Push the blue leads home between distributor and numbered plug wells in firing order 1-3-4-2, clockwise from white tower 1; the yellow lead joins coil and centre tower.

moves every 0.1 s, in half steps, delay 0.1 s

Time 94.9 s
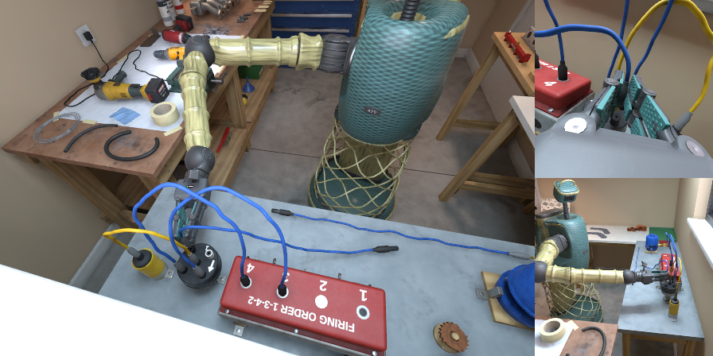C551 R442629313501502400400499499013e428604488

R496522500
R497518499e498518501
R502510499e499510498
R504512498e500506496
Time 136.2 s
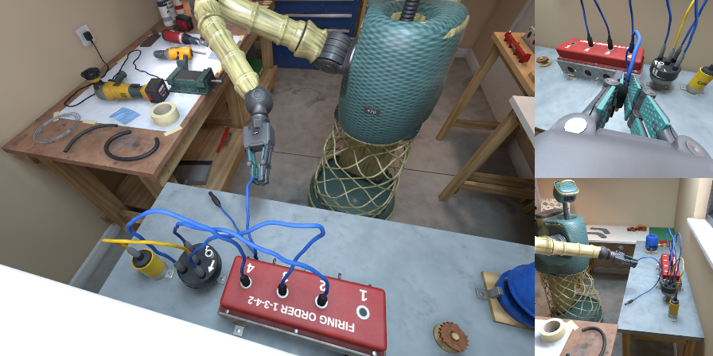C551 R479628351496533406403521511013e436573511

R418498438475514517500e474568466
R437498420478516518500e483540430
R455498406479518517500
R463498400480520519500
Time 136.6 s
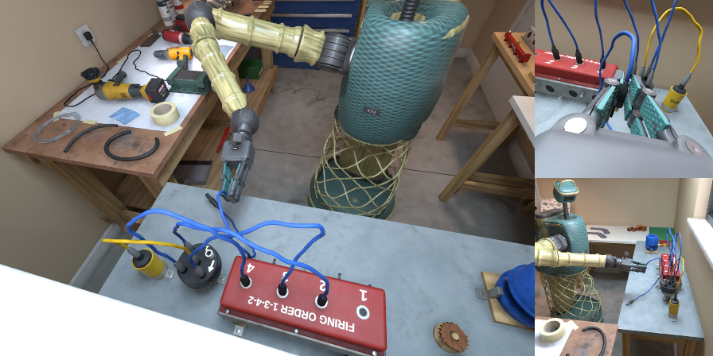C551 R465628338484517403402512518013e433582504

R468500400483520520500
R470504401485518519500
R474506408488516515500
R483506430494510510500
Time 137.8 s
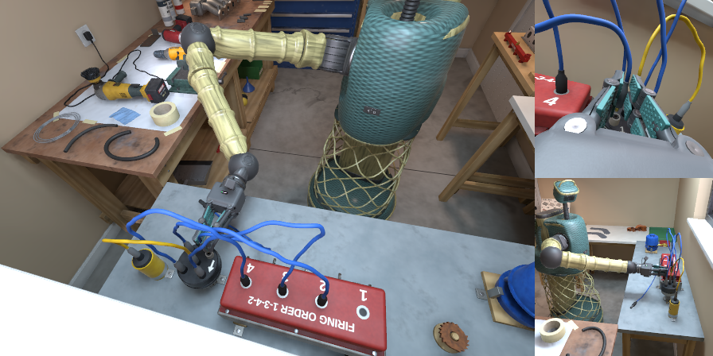C551 R454629309467500406406499533013e435587470

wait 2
R500508500497500499500
R498516501
R496518502497500499500
R499512503
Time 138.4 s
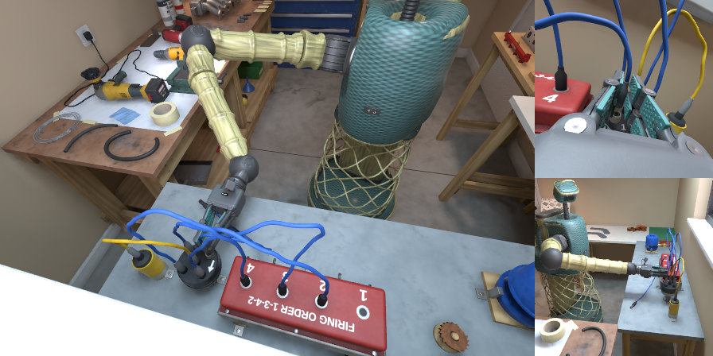C551 R454632309467499406406500533013e434590469

R503512501
R502512499
hold
hold
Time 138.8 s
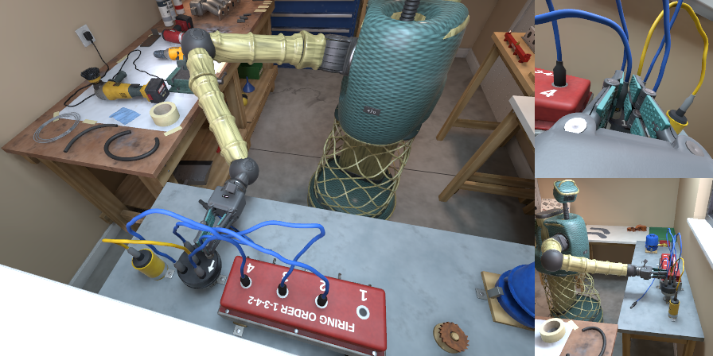C551 R454634310467498406406500533013e434591469

hold
R502514499
R502524499504500498500
R501528497505500497500
R501534497
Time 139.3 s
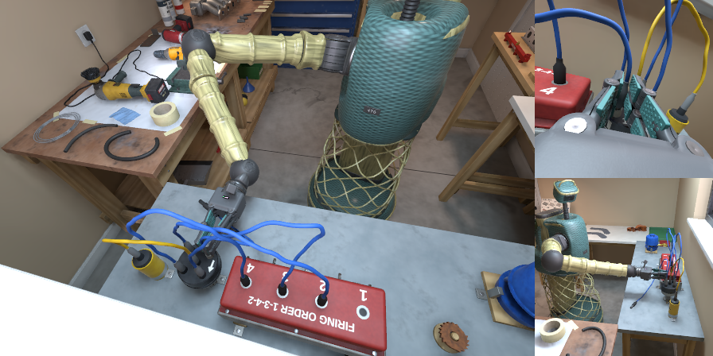C551 R454635309466498406406500534013e434592469

R501530497504498496500
R501524497e501498497
R502512499504500498500
R503500501500500500500
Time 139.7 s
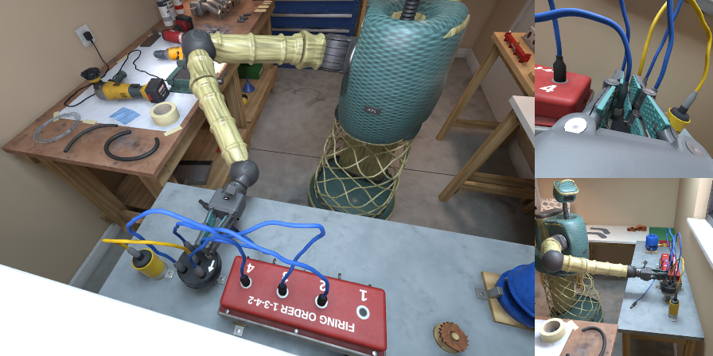C551 R454636309467499406406500533013e434592468

R503498501
hold
hold
R503496501500498500510
R503496501500498500507
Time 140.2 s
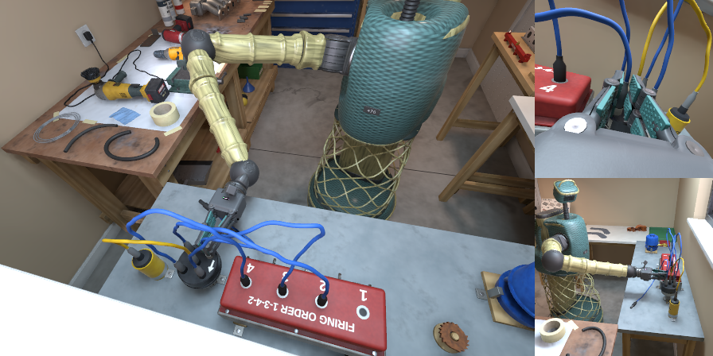C551 R454636309467498406406500533013e434592468

hold
R502500499
R505500511
R512498532
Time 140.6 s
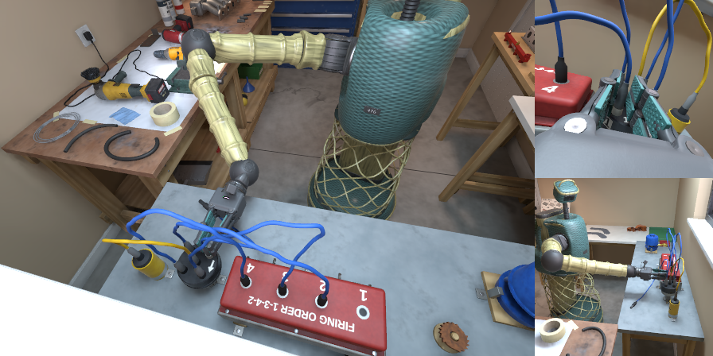C551 R454635310467498405405500533020e434591469

R515488553505498502500
R513476561513492504500
R508466561523486506500
R499464556530484510500e506442587
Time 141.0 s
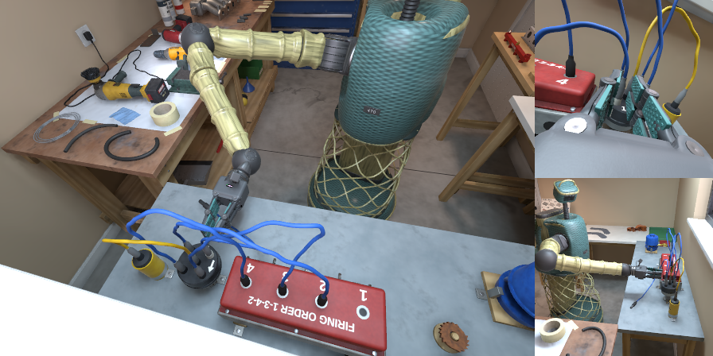C551 R456633319470502405405497530020e432588479

R494466550531482509520e507454581
R488478544528484506500e511454571
R484484539525484505500e520438553
R485490532526484507500
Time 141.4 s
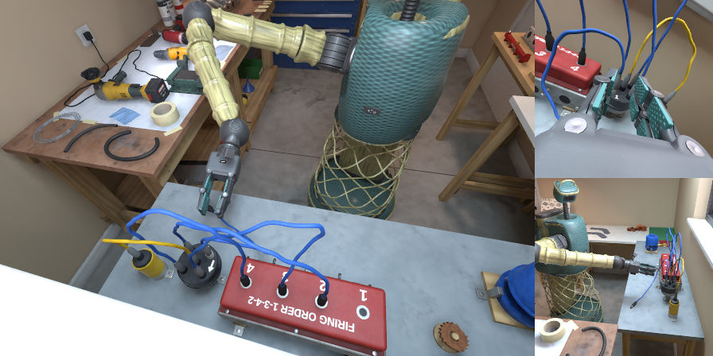C551 R455627331480521404402486517041e434578496

R487494527529484508500
R488500524529484508500
R482498527531484509500
R479500529533484508500
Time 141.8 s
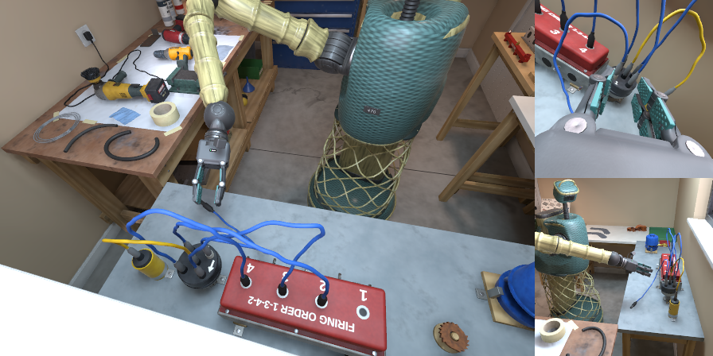C551 R452626337491539408402479501040e443558501

R478500531534484510500
R474502533534482510500
R471504532534482510500
R471510532534482510500
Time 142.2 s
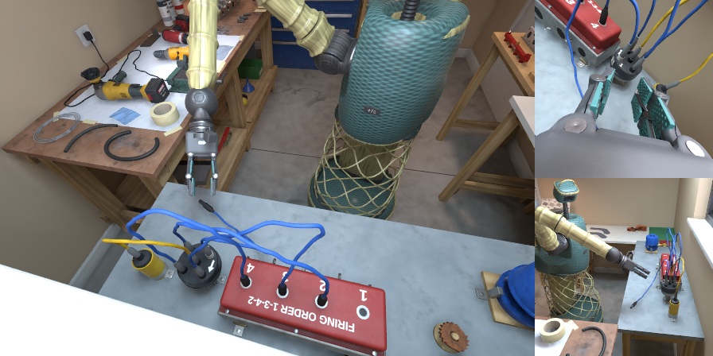C551 R447626345499559419405474482040e464528492

R475514530534482510500
R477518530535482512500
R476522528535482512500e567472419
R479526526534482510500e553486422
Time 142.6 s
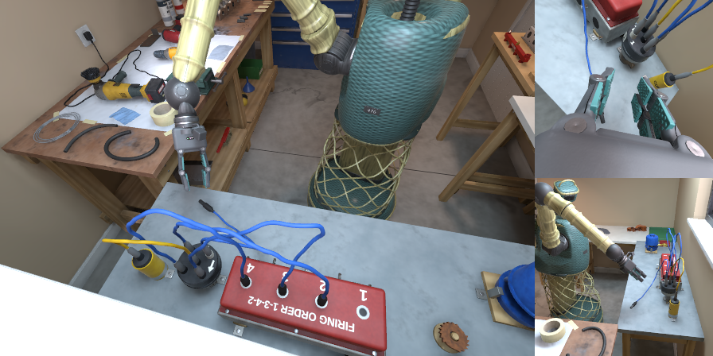C551 R441628352504576436411474463040e483515477

R479532526534482510500e545496421
R480538523534482510500e538504420
R479546522535482512500e530514418
R481554521534482510500e524520414
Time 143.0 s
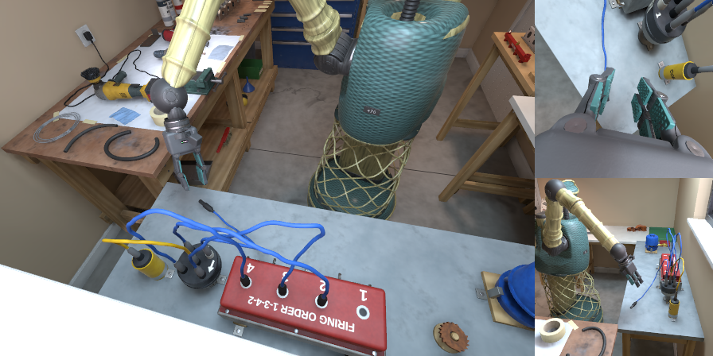C551 R436634358506590457418479446040e493513461

R482562518534482510500e520528411
R485566514534482510500
R488572513534482510500
R491568509530482510500
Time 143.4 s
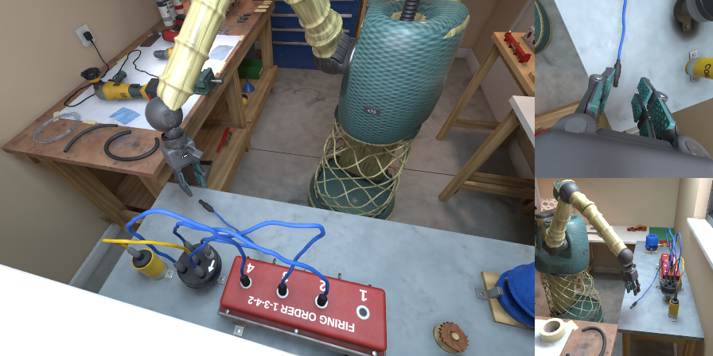C551 R432646362504598481428490431040e497519443

R492554506522486509500
R496534506516492505500
R499514503
hold
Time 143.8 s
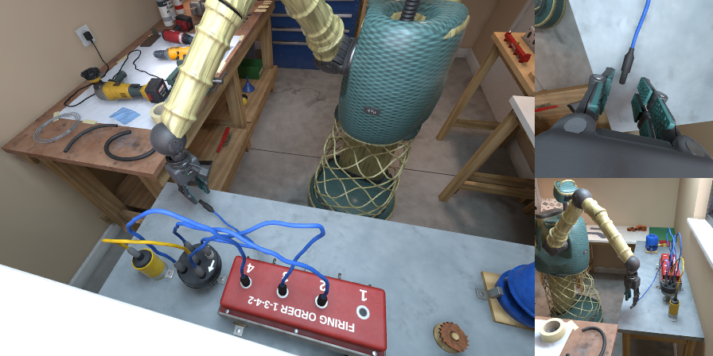C551 R430658364500600499436499423040e500526429

hold
R512508492
R522518482
R533530472500498500500
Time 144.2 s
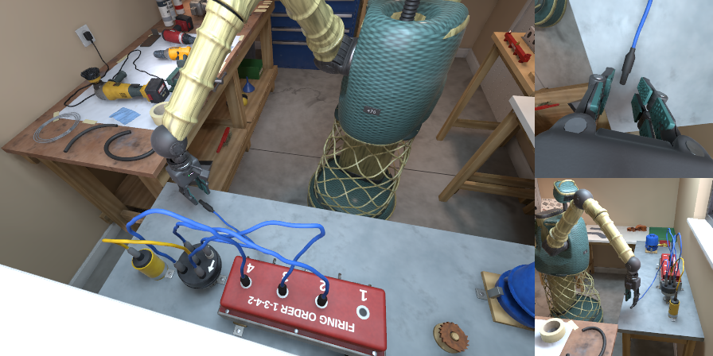C551 R431659363499600500436499423040e500527428

R537538468
R532542475
R521538483
R510530493
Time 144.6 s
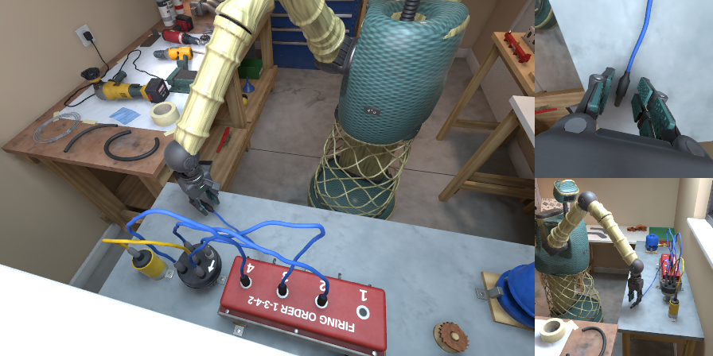C551 R438667357499600500437500423040e502531422

R504520498
R500508500
R500502500
R500500500498498501460
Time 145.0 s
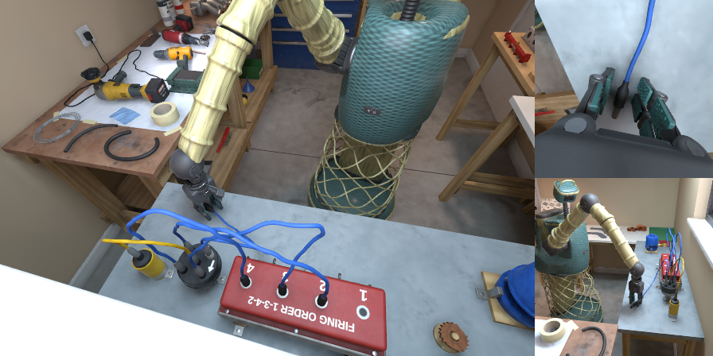C551 R439672356499600500437500423040e502533420

hold
R501498502500500500500
hold
hold
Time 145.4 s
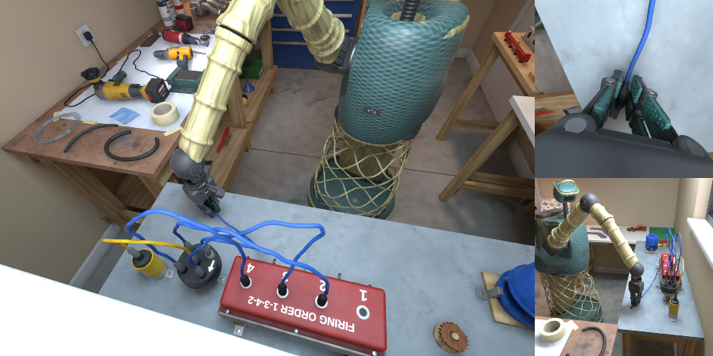C551 R439672356499600499437499422016e502533420

hold
hold
hold
R502476499
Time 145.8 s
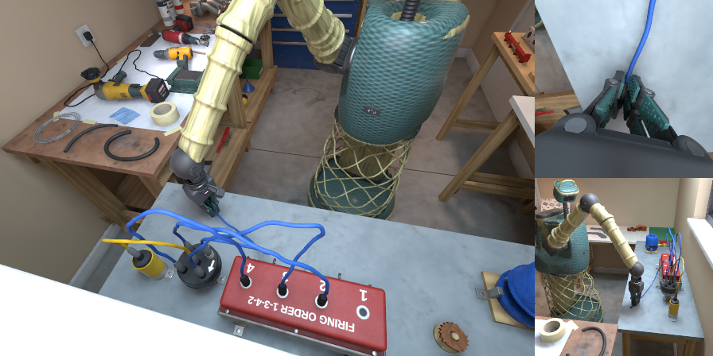C551 R439672356499600499437499422011e502533420

R504450498497496499500
R517422498490488498500e500452558
R530408498482482496500e493438584
R539400498478480491500e489438598
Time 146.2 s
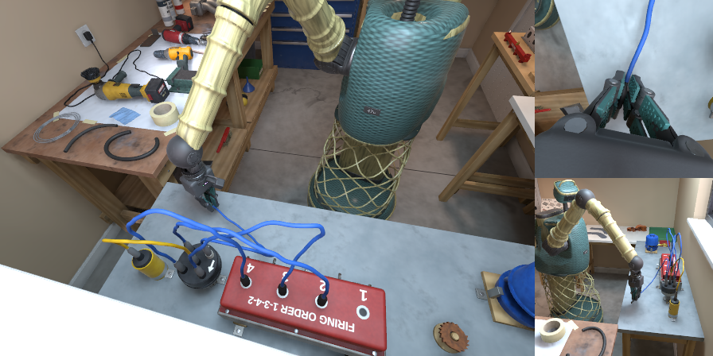C551 R442657356501600492443494418011e503523431

R545400495479478488500e481446604
R546400495478478487500e475456606
R546400497477478485500
R546402497478480484500
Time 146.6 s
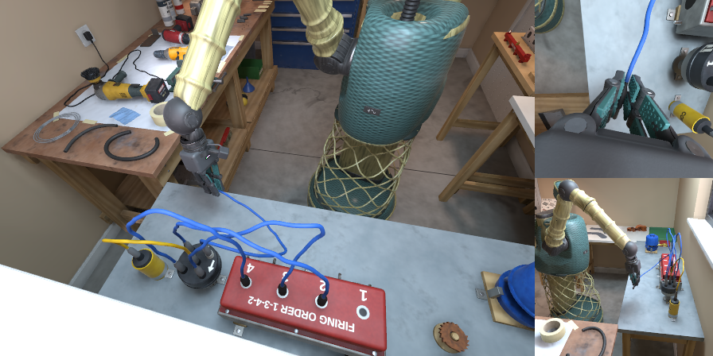C551 R451638355510597479455485412011e500515448

R546402495480482483500
R548400494481484480500
R549400495483486479500
R551402495482488478500
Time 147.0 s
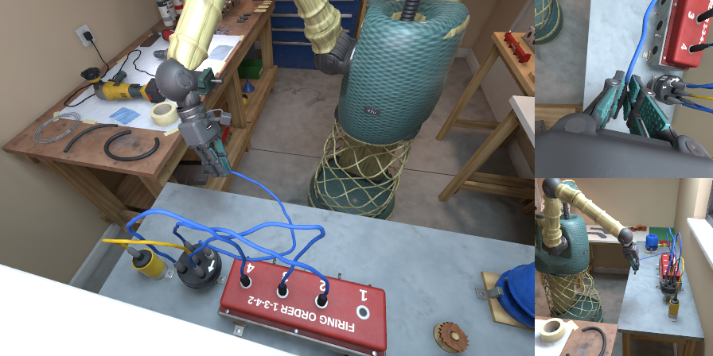C551 R462613354527590466464476410011e495509471

R555406490484492477500e470504564
R560410486483496475500e472506556
R564416481482500473500
R573422472483504471500
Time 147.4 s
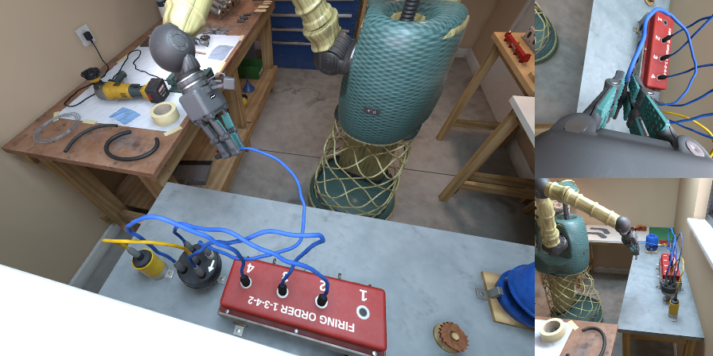C551 R473596352541581457464471411011e491509481

R580430467484510472500
R583444460486514476500
R589454455488514477500
R593468449489516479500
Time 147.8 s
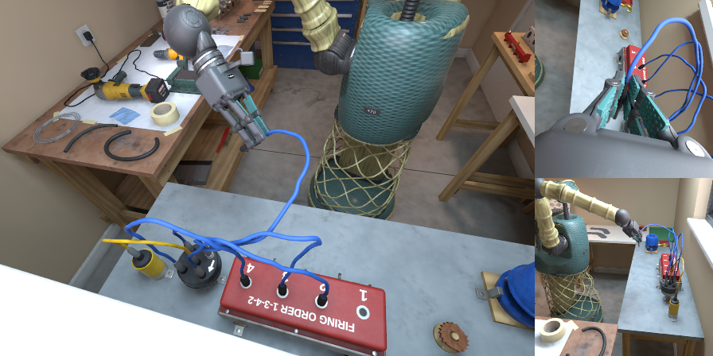C551 R490582345551567446452469418011e491509487

R593484444487520479500
R592494443488522481500
R589502442488524481500
R589508437488526481500
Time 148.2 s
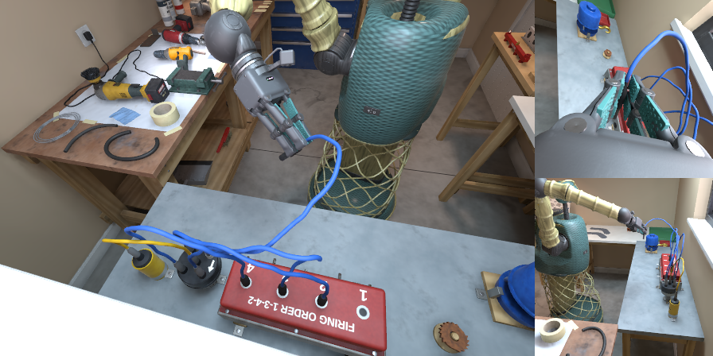C551 R513579331550553432435471430011e492508484

R587510436488528481500
R579512431487530484500
R571510428487532484500
R557510431488530486500
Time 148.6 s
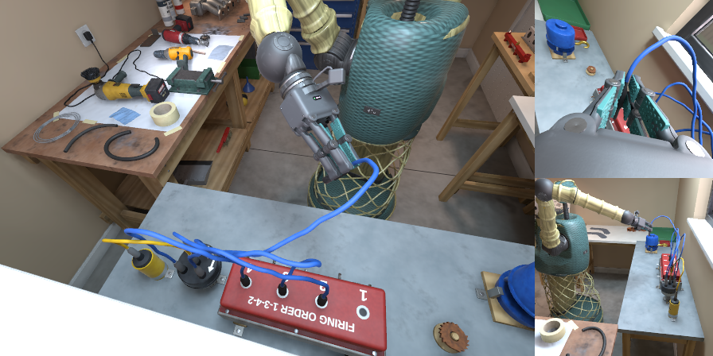C551 R529580318541543419420474446011e488512477

R543510434488530486500e403598428
R536508428487530487500e423596413
R531506419485532488500e451588402
R528506412485534488500
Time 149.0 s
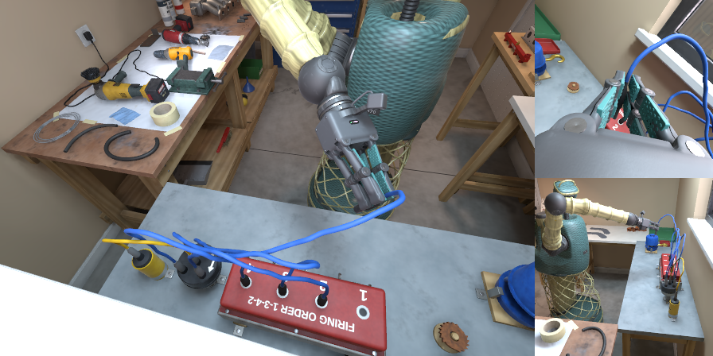C551 R539582301523531408407479470011e472531456

R520508411485534488500
R511508411486534489500
R507508411487534491500
R506510414485534492500
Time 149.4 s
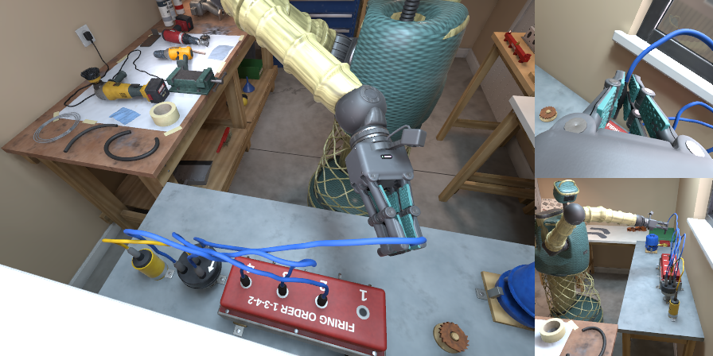C551 R541583284504522402401484493011e472541440

R504516419485534492500
R500530428485536492500e553538409
R499542440486534494500
R495566455487532496500
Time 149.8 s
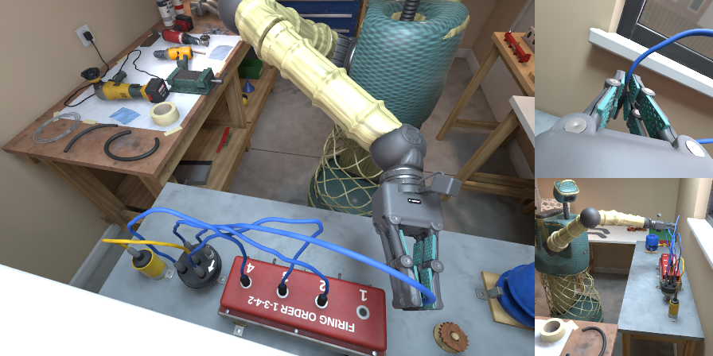C551 R542588266478511403403491522011e485551416

R488592472488528495500
R488606495489526496500
R491604513490524498500
R501592533491520500500
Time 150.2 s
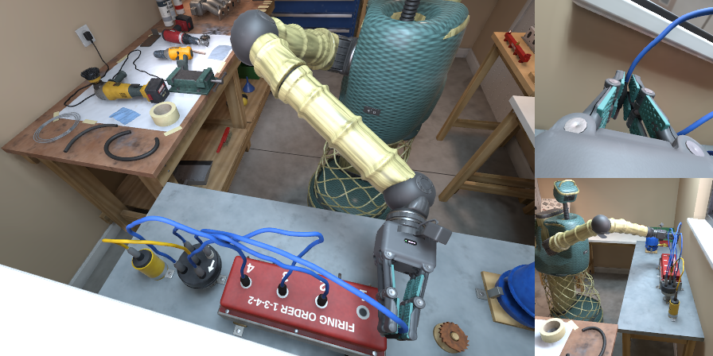C551 R540606264462505408408496538011e488561405

R506580548493516499500e509532478
R508560547496510497500
R508542538499508498500
R505524524
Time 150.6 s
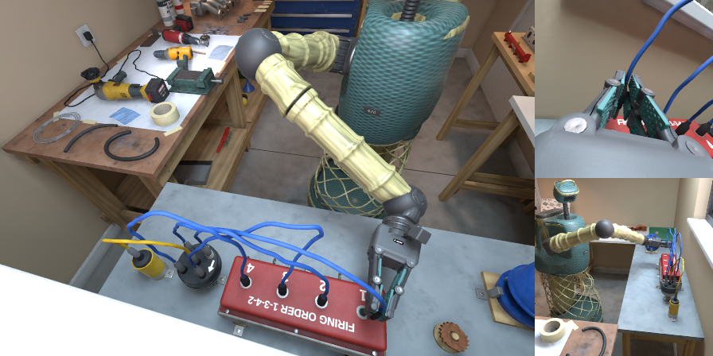C551 R541621273453501412412499547011e490569400

hold
hold
hold
R500500500498500501500
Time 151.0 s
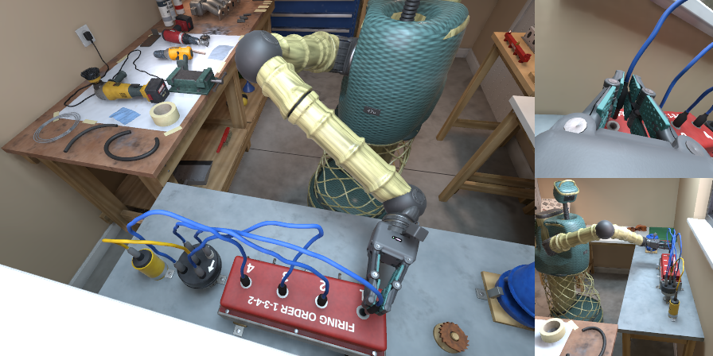C551 R541623275451501413413499549013e490570399

hold
R500506500
R497522504498500501500
R496534504
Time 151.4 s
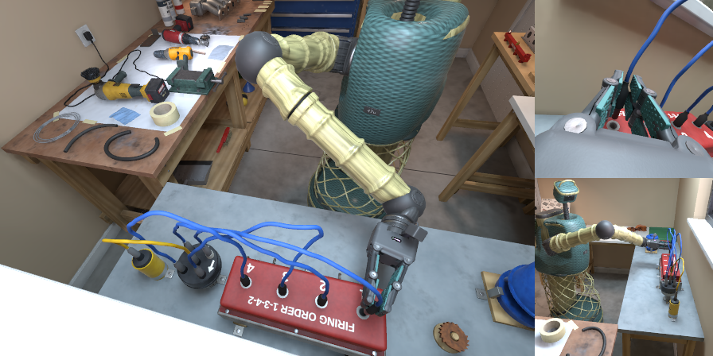C551 R541624275451500413413499549015e490571399

R496530502498500501500
R500518500
R503510501
R500514500
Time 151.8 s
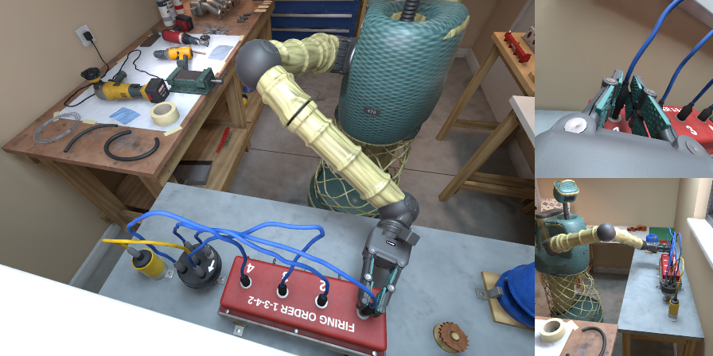C551 R541630276451499413413499549016e490574398

R499522498
R500526500
R499530498502500499500
R498536496504500498500
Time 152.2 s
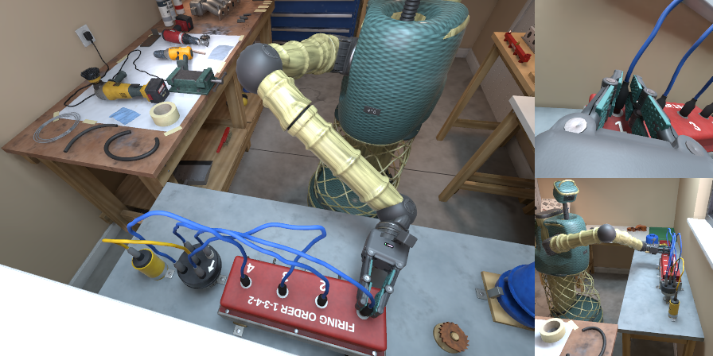C551 R541633276451498413413500549016e490576397

R498538496505500497500
R497546495
R498530496506500499500
R498526496
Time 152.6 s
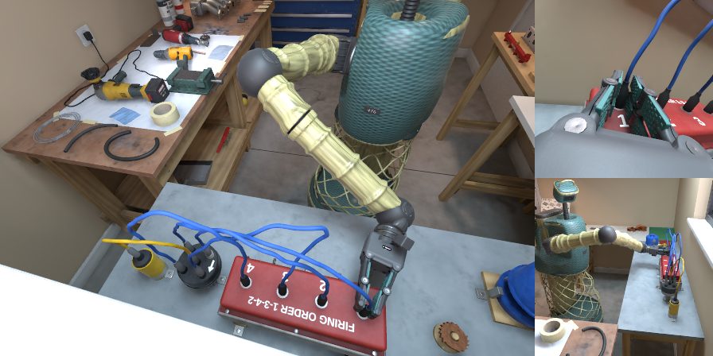C551 R541636276451498413413500549016e490579396

R499512498504500498500e504498498
R499502498500500500500e504492500
R499500498
R499498498
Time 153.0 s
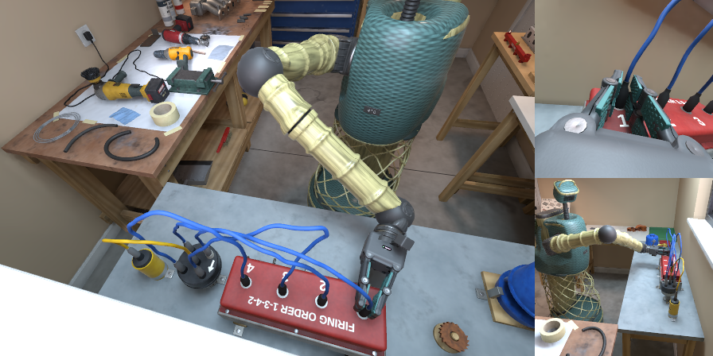C551 R541636276451498413413500549016e490578396

hold
hold
R499498498500500500510
R499498498500500500508
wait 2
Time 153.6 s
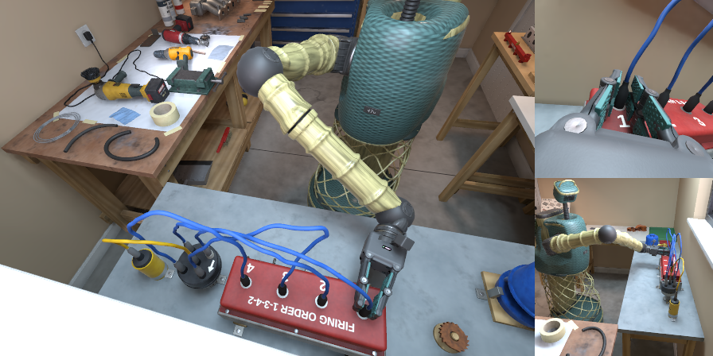C551 R541636275451499413413500549024e490578396

R505500506
R514500524
R516498546500500500503
R503496568
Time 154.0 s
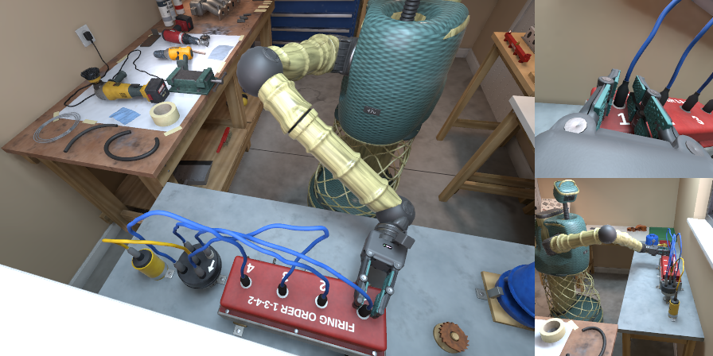C551 R542636278451499413413500549024e490577396

R475494575
R438496563e445480550
R412498547e437480561
R401498539
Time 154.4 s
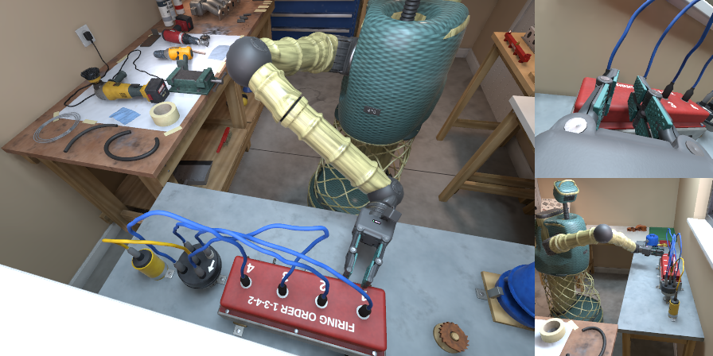C551 R537635292452499413413500548027e482573404

R399498531
R403498513
R413502497503500501500
R436504488
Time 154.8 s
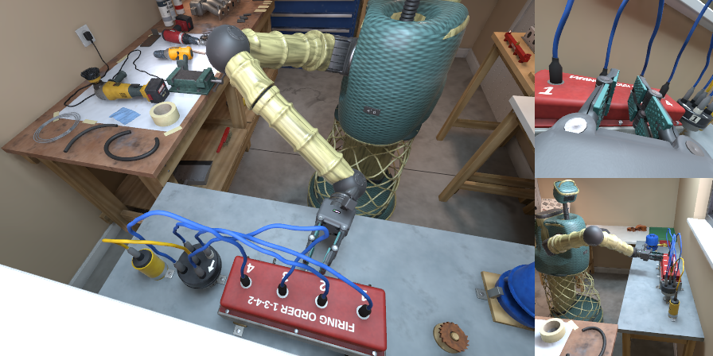C551 R515634298452499413413500548027e468572418

R458502488
hold
R496500497
hold
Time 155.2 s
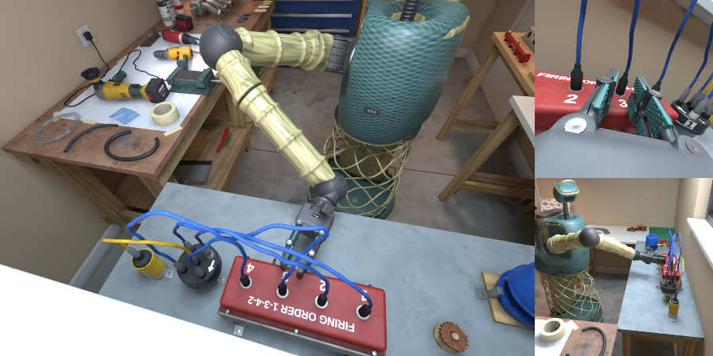C551 R505635296452500412413499548027e463573422

hold
R497500495
R494500487
R489500479e505500493
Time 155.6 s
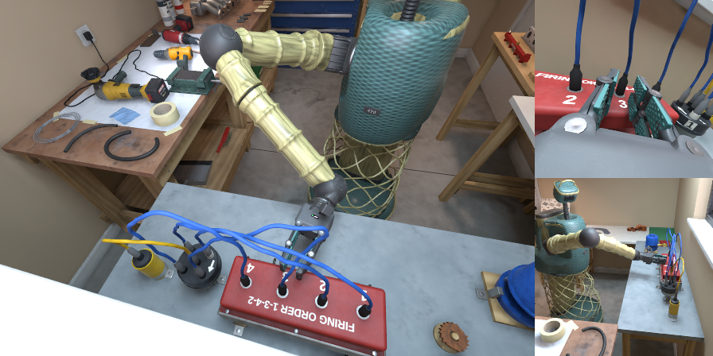C551 R505635295451500413413499549027e463573422

R487500473500502500500e508502489
R485500470e506504490
R484502472499500498500e504506491
R487500478e502506495
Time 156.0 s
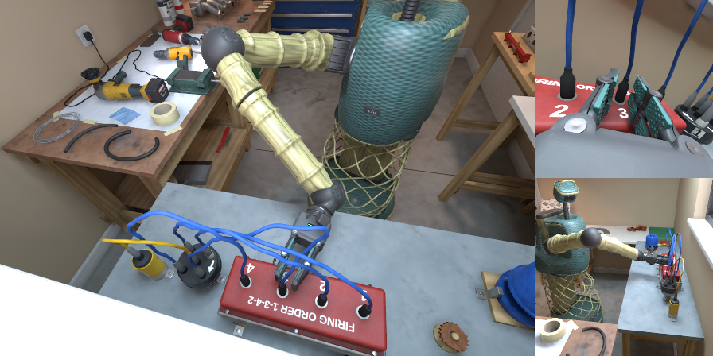C551 R501635289451499413413499549027e465574420

R492500484
R498500492
hold
hold
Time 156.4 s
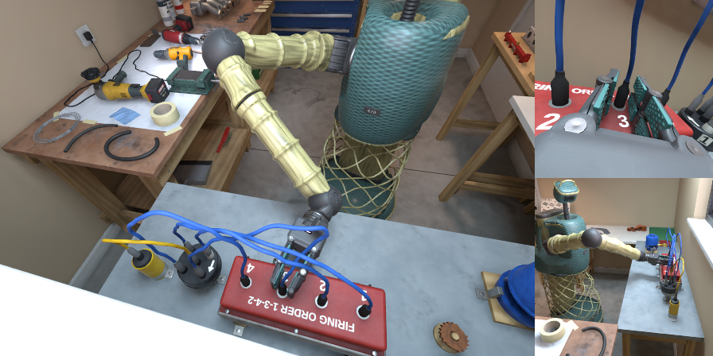C551 R500635286451500413413500549027e465575419

R500500500500500500473
hold
hold
hold
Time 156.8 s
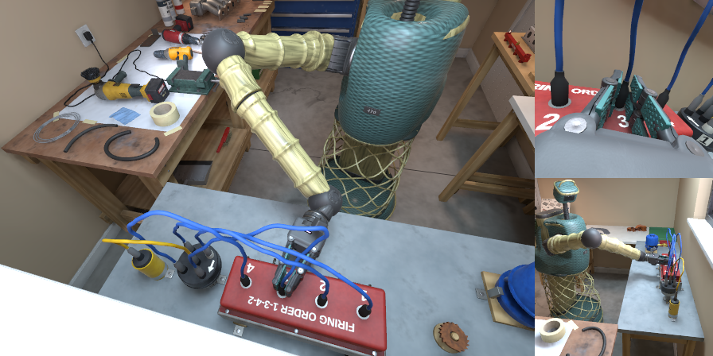C551 R500635286451500413413500549016e465575419

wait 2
R500508500502500499500
R499516498504500498500
R499524498
R499532498505500497500
hold
